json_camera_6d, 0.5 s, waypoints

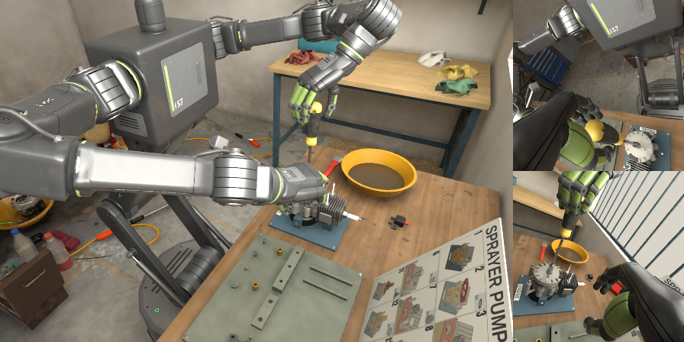R 86 59 643, 20 57 80, 83 -53 17, 46, tips 15 16 124, 23 77 125, 6 77 125, -10 40 66, -22 39 59. L 126 -125 724, 2 80 60, 98 -14 15, 46, tips 15 -16 124, 21 -78 125, 4 -78 126, -13 -78 121, -28 -79 109. Base. Camera 1476, -2 -80 -60
{"right": {"position": [0.086, 0.059, 0.643], "rotation": [-0.519, -0.630, 0.578, 0.831, -0.531, 0.168], "gripper": 0.046, "thumb": [0.015, 0.016, 0.124], "index": [0.023, 0.077, 0.125], "middle": [0.006, 0.077, 0.125], "ring": [-0.010, 0.040, 0.066], "little": [-0.022, 0.039, 0.059]}, "left": {"position": [0.126, -0.125, 0.724], "rotation": [-0.206, -0.579, 0.789, 0.978, -0.140, 0.153], "gripper": 0.046, "thumb": [0.015, -0.016, 0.124], "index": [0.021, -0.078, 0.125], "middle": [0.004, -0.078, 0.126], "ring": [-0.013, -0.078, 0.121], "little": [-0.028, -0.079, 0.109]}, "base": [0.000, 0.000, 0.000]}

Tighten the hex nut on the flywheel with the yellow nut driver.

{"right": {"position": [0.086, 0.058, 0.643], "rotation": [-0.519, -0.629, 0.578, 0.830, -0.531, 0.168], "gripper": 0.045, "thumb": [0.015, 0.016, 0.124], "index": [0.024, 0.077, 0.126], "middle": [0.007, 0.077, 0.125], "ring": [-0.010, 0.040, 0.065], "little": [-0.022, 0.039, 0.059]}, "left": {"position": [0.124, -0.124, 0.723], "rotation": [-0.932, -0.198, 0.303, 0.361, -0.570, 0.738], "gripper": 0.046, "thumb": [0.015, -0.016, 0.124], "index": [0.021, -0.077, 0.125], "middle": [0.004, -0.078, 0.126], "ring": [-0.013, -0.078, 0.121], "little": [-0.028, -0.079, 0.109]}, "base": [0.000, 0.000, 0.000]}
